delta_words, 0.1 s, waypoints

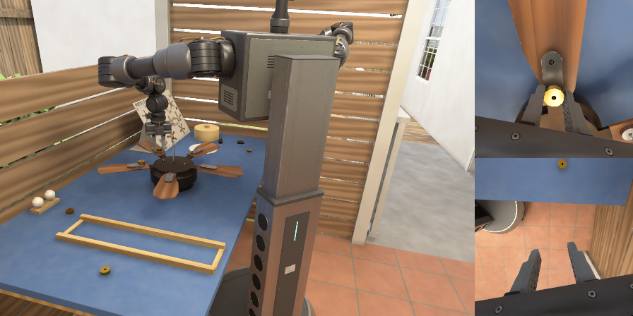R 272 370 1641, 0 100 0, -3 0 100, 40. L -330 551 1380, 0 100 0, 92 0 40, 27. Base. Camera 1436, 2 39 92, 100 -6 0

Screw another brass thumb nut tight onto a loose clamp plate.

R right 0 tipaway 0 L right 1 cw 59 close 11 B500500500
